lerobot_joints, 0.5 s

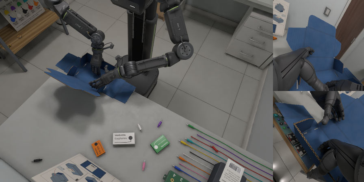R joints 86 17 -122 109 44 -60 97, 420 8 822, -18 -4 -98, 94 27 -19, 71, tips 12 -3 104, 18 80 105, 4 80 104, -11 81 102, -23 81 89. L joints 31 46 -55 102 75 -19 49, 508 60 898, -6 -89 -45, -100 5 3, 81, tips 13 31 89, 17 -110 90, 3 -111 91, -11 -111 88, -26 -105 70. Torso joints 738. Base. Camera 919 529 1740, -44 -23 -86, -51 86 3
{"right_j1.pos": 86.3, "right_j2.pos": 16.6, "right_j3.pos": -121.9, "right_j4.pos": 109.1, "right_j5.pos": 43.9, "right_j6.pos": -59.8, "right_j7.pos": 97.4, "right_grip.pos": 88, "right_thumb_x.pos": 12.3, "right_thumb_y.pos": -3.0, "right_thumb_z.pos": 104.3, "right_index_x.pos": 17.7, "right_index_y.pos": 79.8, "right_index_z.pos": 105.2, "right_middle_x.pos": 3.6, "right_middle_y.pos": 80.5, "right_middle_z.pos": 104.3, "right_ring_x.pos": -10.7, "right_ring_y.pos": 81.3, "right_ring_z.pos": 102.0, "right_little_x.pos": -23.0, "right_little_y.pos": 81.4, "right_little_z.pos": 89.2, "left_j1.pos": 31.0, "left_j2.pos": 46.5, "left_j3.pos": -54.9, "left_j4.pos": 102.4, "left_j5.pos": 75.3, "left_j6.pos": -19.1, "left_j7.pos": 48.6, "left_grip.pos": 100, "left_thumb_x.pos": 12.7, "left_thumb_y.pos": 31.1, "left_thumb_z.pos": 88.9, "left_index_x.pos": 17.4, "left_index_y.pos": -109.8, "left_index_z.pos": 89.7, "left_middle_x.pos": 2.9, "left_middle_y.pos": -110.6, "left_middle_z.pos": 91.3, "left_ring_x.pos": -10.6, "left_ring_y.pos": -110.8, "left_ring_z.pos": 87.6, "left_little_x.pos": -25.6, "left_little_y.pos": -105.0, "left_little_z.pos": 70.1, "t1.pos": 737.9, "forward.pos": 0.0, "left.pos": 0.0, "turn_left.pos": 0.0}

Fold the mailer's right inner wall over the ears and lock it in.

{"right_j1.pos": 87.9, "right_j2.pos": 14.7, "right_j3.pos": -120.9, "right_j4.pos": 102.9, "right_j5.pos": 60.4, "right_j6.pos": -56.6, "right_j7.pos": 86.0, "right_grip.pos": 88, "right_thumb_x.pos": 13.0, "right_thumb_y.pos": -2.2, "right_thumb_z.pos": 105.0, "right_index_x.pos": 17.7, "right_index_y.pos": 81.5, "right_index_z.pos": 105.2, "right_middle_x.pos": 2.6, "right_middle_y.pos": 81.7, "right_middle_z.pos": 105.6, "right_ring_x.pos": -10.8, "right_ring_y.pos": 81.1, "right_ring_z.pos": 102.0, "right_little_x.pos": -23.1, "right_little_y.pos": 81.4, "right_little_z.pos": 89.5, "left_j1.pos": 26.4, "left_j2.pos": 48.4, "left_j3.pos": -53.6, "left_j4.pos": 106.9, "left_j5.pos": 69.6, "left_j6.pos": -17.7, "left_j7.pos": 52.6, "left_grip.pos": 100, "left_thumb_x.pos": 12.2, "left_thumb_y.pos": 31.3, "left_thumb_z.pos": 88.8, "left_index_x.pos": 17.3, "left_index_y.pos": -109.9, "left_index_z.pos": 89.6, "left_middle_x.pos": 2.9, "left_middle_y.pos": -109.9, "left_middle_z.pos": 91.3, "left_ring_x.pos": -10.5, "left_ring_y.pos": -110.9, "left_ring_z.pos": 87.5, "left_little_x.pos": -26.6, "left_little_y.pos": -106.1, "left_little_z.pos": 68.9, "t1.pos": 736.7, "forward.pos": 0.0, "left.pos": 0.1, "turn_left.pos": 0.0}
